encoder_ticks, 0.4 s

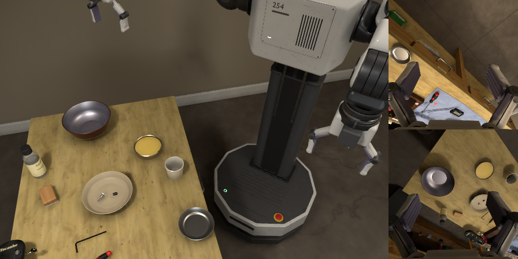R joints 170 37 102 -39 -70 8, 459 -455 376, 0 0 -100, 0 100 0, 96. L joints 149 0 95 0 -54 0, 564 247 317, 0 0 -100, 0 100 0, 96. Torso joints 777. Camera 1070 217 850, -58 -37 -73, -53 85 -1
3981,2469,3209,1604,1249,2135,96,3746,2048,3131,2048,1435,2048,96,777

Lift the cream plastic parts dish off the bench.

3938,2453,3191,1628,1281,2125,76,3745,2048,3129,2047,1432,2048,96,777
